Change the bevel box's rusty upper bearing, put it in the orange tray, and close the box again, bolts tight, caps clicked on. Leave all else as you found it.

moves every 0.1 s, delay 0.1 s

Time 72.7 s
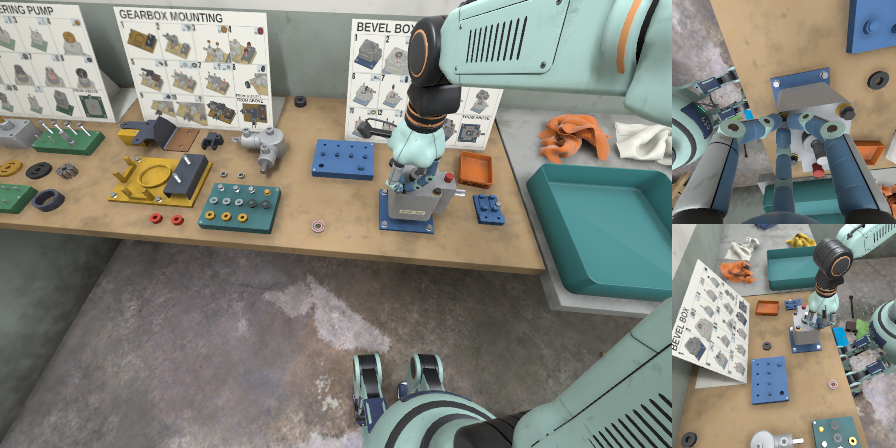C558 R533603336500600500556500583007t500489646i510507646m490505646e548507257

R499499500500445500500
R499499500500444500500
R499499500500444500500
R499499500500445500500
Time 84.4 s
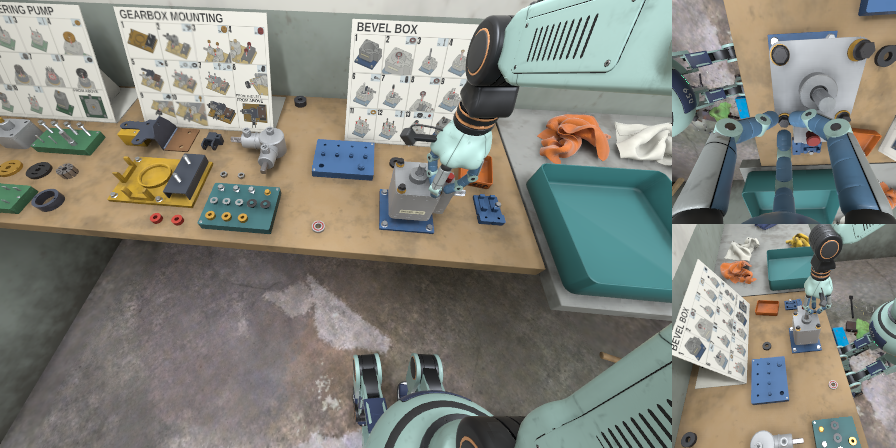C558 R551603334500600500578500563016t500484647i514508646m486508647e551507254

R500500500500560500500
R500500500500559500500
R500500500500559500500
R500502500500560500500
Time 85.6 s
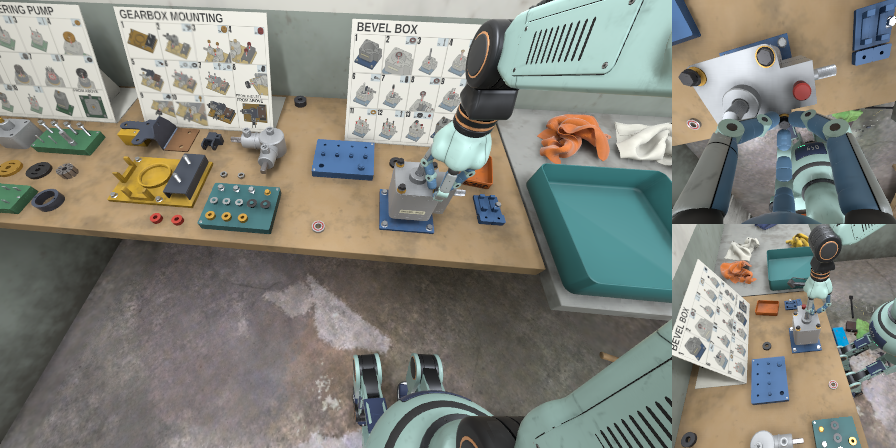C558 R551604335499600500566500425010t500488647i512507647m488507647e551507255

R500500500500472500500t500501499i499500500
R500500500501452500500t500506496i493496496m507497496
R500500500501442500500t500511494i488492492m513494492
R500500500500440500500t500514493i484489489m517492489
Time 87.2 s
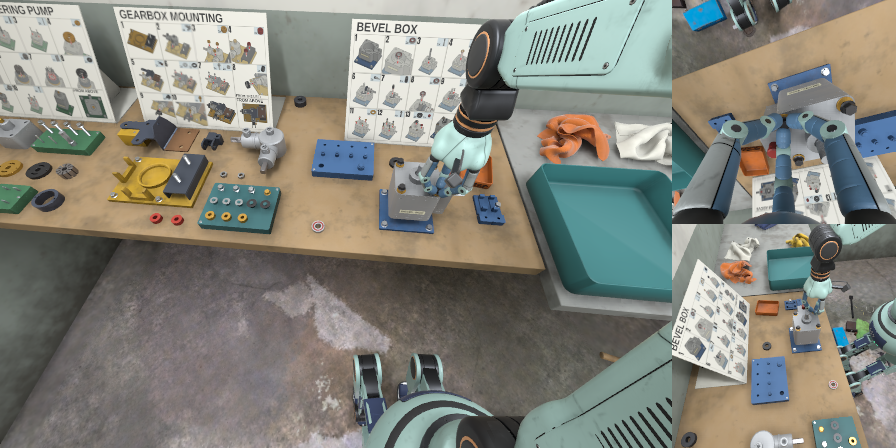C558 R551604334500600500432500573006t500489647i510506646m490505646e551507254

R499499500500440500500
R499499500501440500500
R499499500501440500500
R499499500500440500500
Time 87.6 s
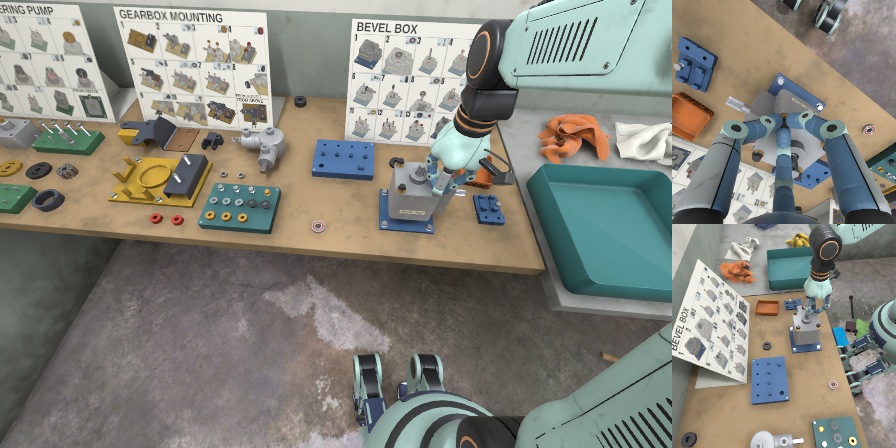C558 R551604335500600500402500482006t500489647i510506646m490505646e551507254

R499499500500440500500
R499499499500441500500
R499499499500441500500
R499499499500445500500
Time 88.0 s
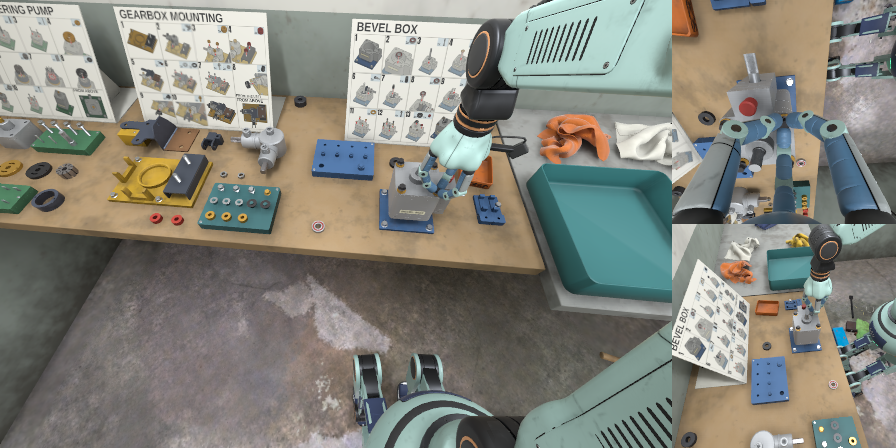C558 R551604335500600500453500412006t500489647i511505646m490505646e551507254

R499499499500466500500
R500500499500487500500
hold
hold
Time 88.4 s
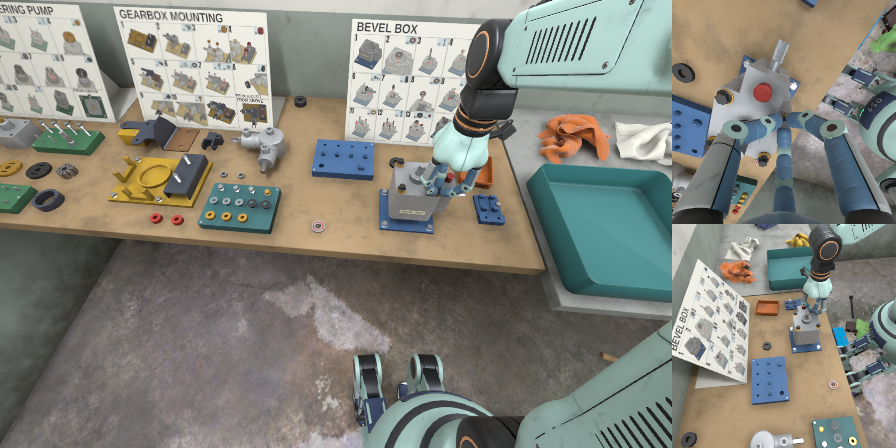C558 R551604335500600500483500402006t500489647i511505646m491506646e551507254

R500498499500503500500t500510495i488493493m512494493
R500497499500508500500t500503498i496497498m504498498
R500497499500527500500t500499500i501501500m499501500
R500497500500548500500t500497500i502502500m497502500
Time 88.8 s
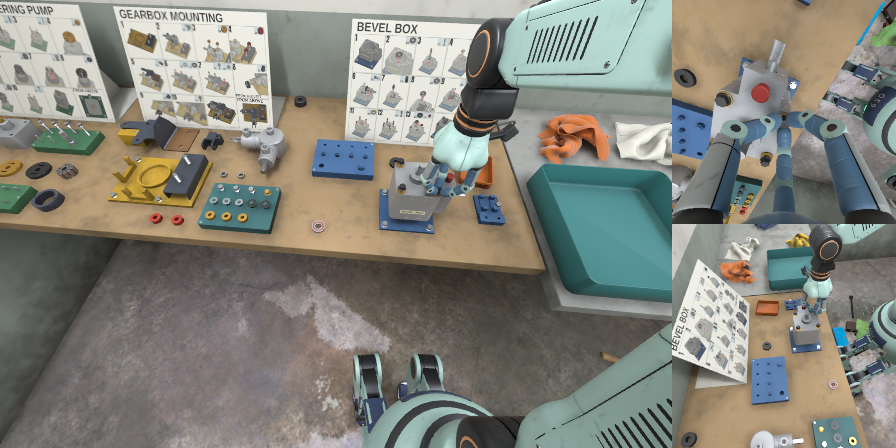C558 R551603334500600500464500407009t500487647i512505647m490506646e551506254

R500498500500558500500i502502500
R500499500500559500500
R500500500499559500500i500500499
R500500500499560500500t500499500
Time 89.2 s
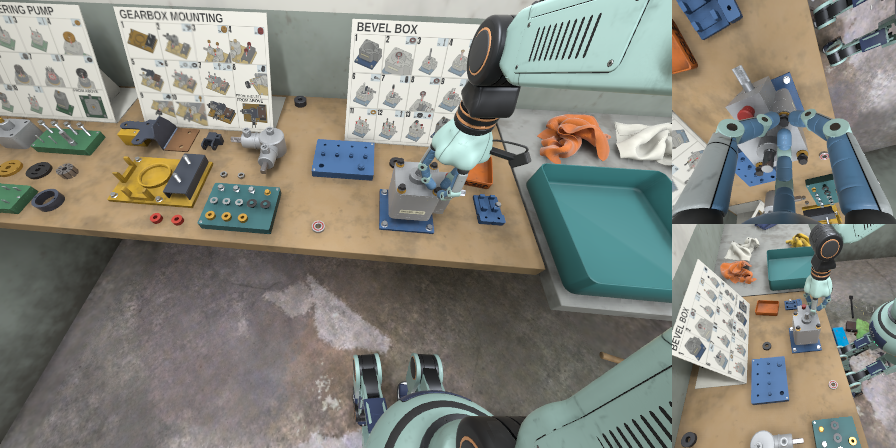C558 R551603334500600500405500468013t500486647i514507646m488508646e551506254

R500500500500559500500i500501500m499500500
R500500500500559500500
R500500500500559500500
R500501500500560500500
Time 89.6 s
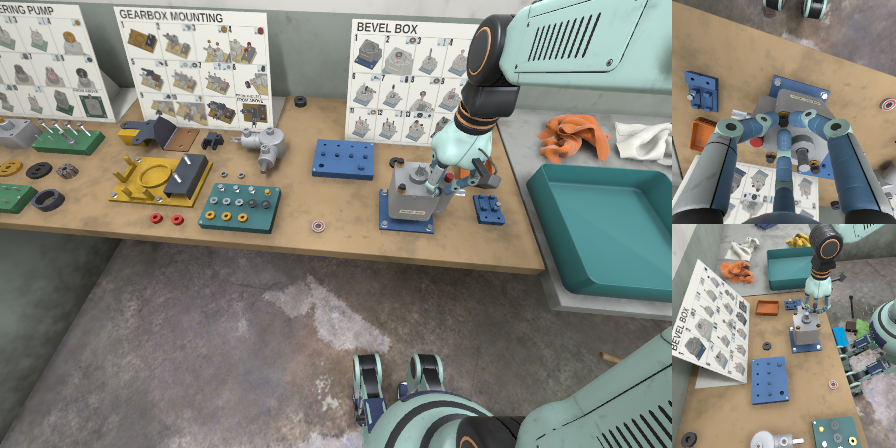C558 R551603334500600500416500554014t500485647i513507646m487508646e551506254

R500500500500559500500
R500500500500560500500
R500500500500559501500
R500500500500559501500
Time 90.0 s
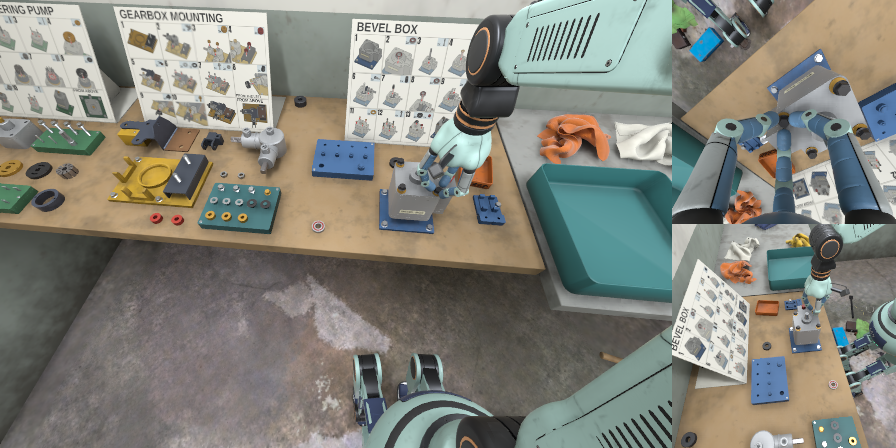C558 R551603334500600500488500599015t500485647i513507646m487508646e551506254

R500500500500560500500
R500500500500560500500
R500500500500559500500
R500500500500559500500
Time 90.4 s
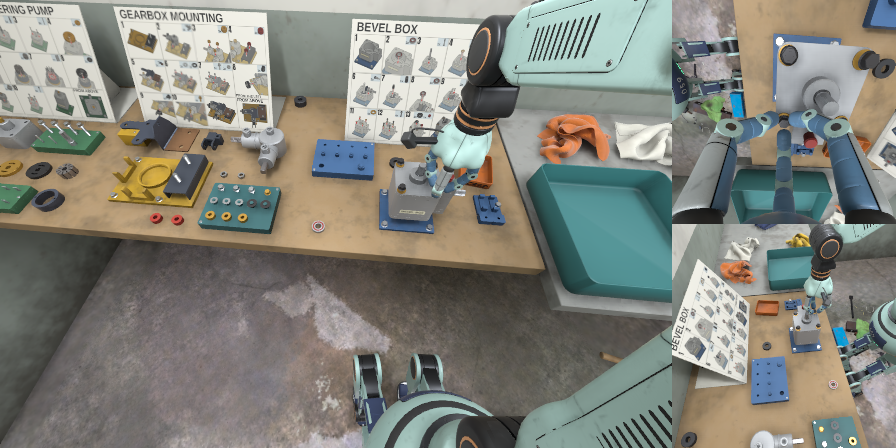C558 R551603334500600500571500571015t500485647i513507646m487508646e551506254

R500500500500559500500
R500500500500559500500
R500500500500559500500
R500500500500559500500
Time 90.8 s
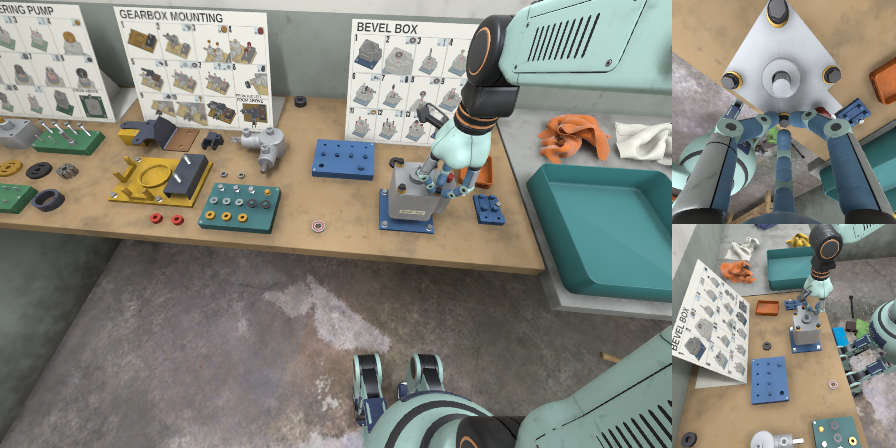C558 R551603334500600500599500490015t500485647i513507646m487508646e551506254

R500502500500559500500
R500503500500555500500
R500502500500535500500
hold
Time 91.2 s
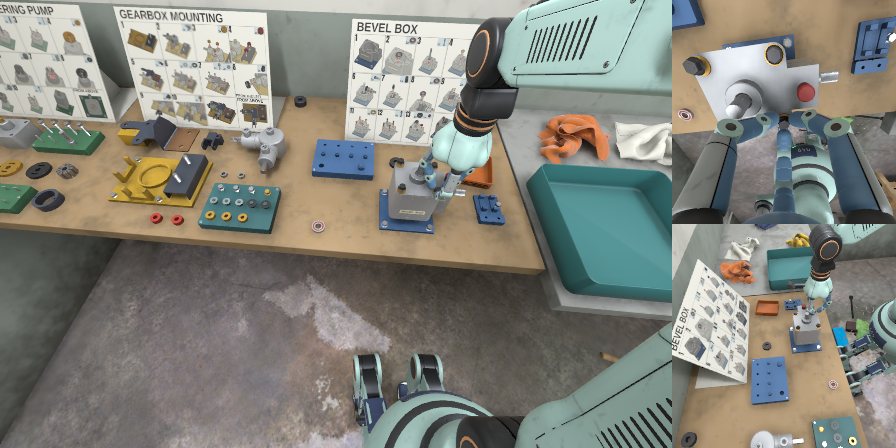C558 R551604334500600500566500425015t500485647i513507646m487508646e551507254

hold
hold
R499500500500498500500t500506499i496498500m504498500
R499500500500492500500
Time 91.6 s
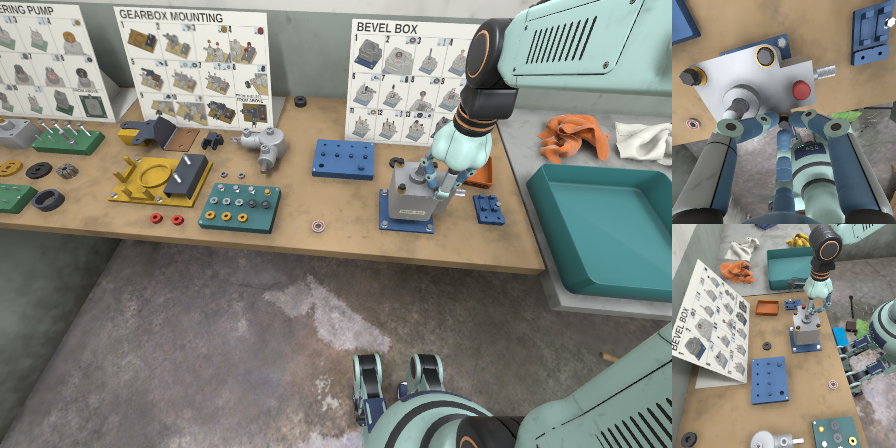C558 R551604334500600500566500425013t500486647i513507646m487507646e551507254

R500500500500473500500t500505500i496498500m504498500
R500500500500452500500t500501500i499499500m501499500
R500500500500443500500t500505497i493495496m507496496
R500500500500440500500t500510494i488491492m513493492
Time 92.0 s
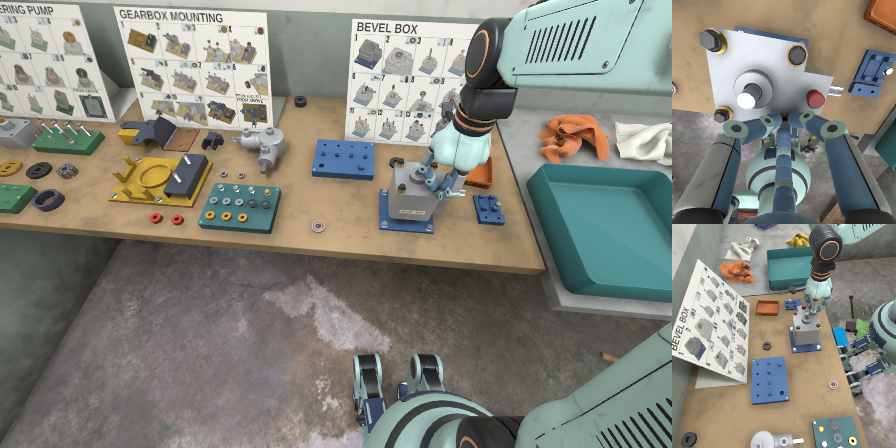C558 R551604335500600500597500476009t500489647i511507647m489506647e551507254

R500500500500441500500t500513492i484489489m517492489
R500500500500441500500t500512493i485490490
R500500500500440500500
R500499500500441500500
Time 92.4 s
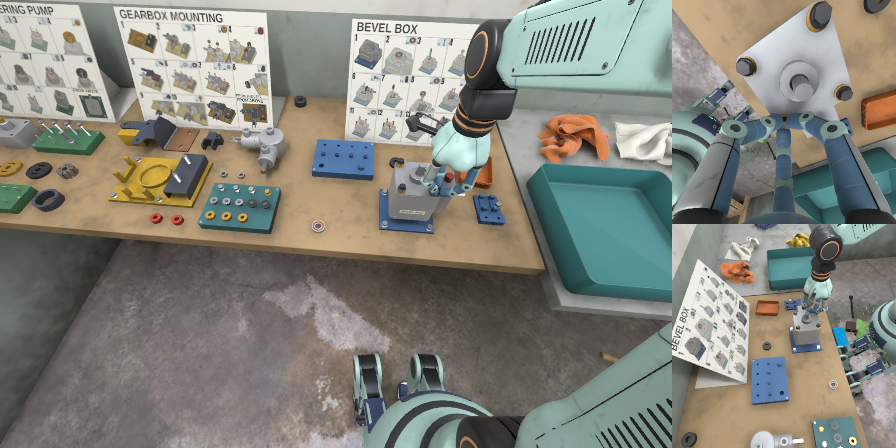C558 R551604334500600500579500561006t500490646i510507646m490505646e551506254

R500499501500441500500i486490491
R500499501500441500500
R499499501500440500500
R499499500500441500500
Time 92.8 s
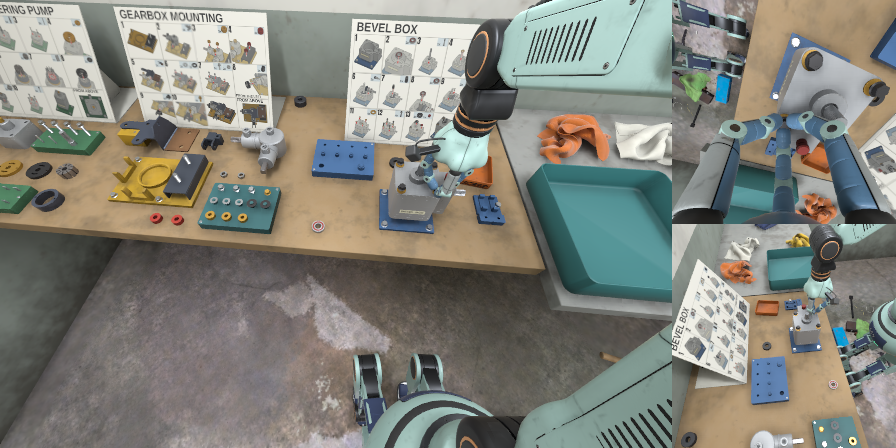C558 R551604334500600500503500600006t500489646i510506646m490505646e551506254

R499499500500441500500
R499500501500440500500
R499500501500441500500
R499499500500441500500
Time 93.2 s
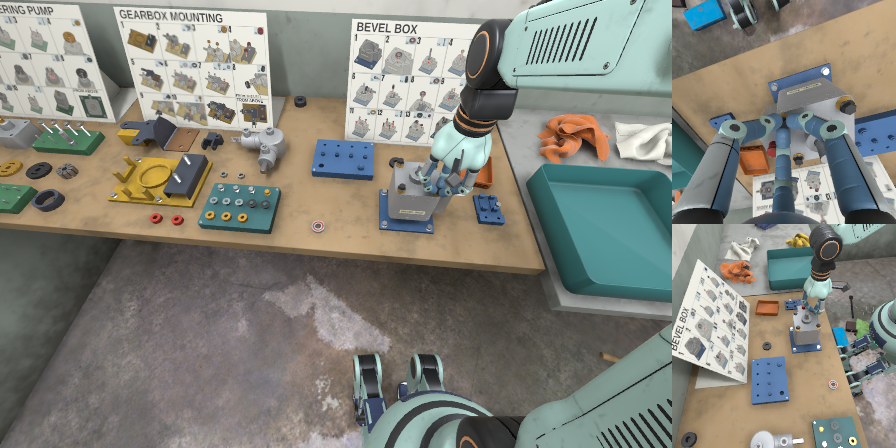C558 R551604335500600500424500565006t500489646i510506646m490505646e551507254

R499499500500440500500
R499499500500440500500
R499499500500441500500i487490491m516494491
R499500500500440500500
